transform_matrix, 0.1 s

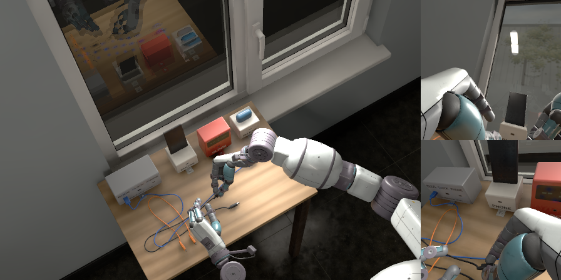R 817 87 56, -41 57 -72, 91 17 -39, 0, tips 22 46 153, 25 71 155, 9 54 82. L 787 165 79, 86 -39 -34, -51 -54 -67, 8, tips 22 -38 153, 23 -79 155, 8 -54 93. Base. Camera 81 417 1946, 43 -19 -88, -51 -86 -7
right matrix: 0.100 0.908 -0.407 0.817 0.807 0.165 0.567 0.087 0.582 -0.385 -0.716 0.056; gripper: 0.000; thumb: 0.022 0.046 0.153; index: 0.025 0.071 0.155; middle: 0.009 0.054 0.082
left matrix: -0.079 -0.508 0.858 0.787 -0.750 -0.537 -0.387 0.165 0.657 -0.674 -0.338 0.079; gripper: 0.008; thumb: 0.022 -0.038 0.153; index: 0.023 -0.079 0.155; middle: 0.008 -0.054 0.093
base: 0.000 0.000 0.000

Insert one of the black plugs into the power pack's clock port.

right matrix: 0.093 0.840 -0.535 0.825 0.844 0.219 0.490 0.099 0.529 -0.497 -0.688 0.063; thumb: 0.023 0.055 0.150; index: 0.026 0.063 0.152; middle: 0.009 0.055 0.080
left matrix: -0.081 -0.509 0.857 0.787 -0.749 -0.536 -0.389 0.165 0.658 -0.673 -0.338 0.079; gripper: 0.009; index: 0.024 -0.079 0.154
